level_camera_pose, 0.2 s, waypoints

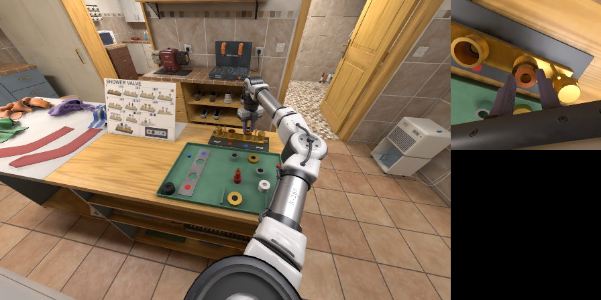R 117 436 640, 1 100 1, 92 -1 39, 30. Base. Camera 1381, 0 67 74, 100 0 0
R529609410501600501592499539030 B500500500

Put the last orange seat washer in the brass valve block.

R529610410501600501592499539025
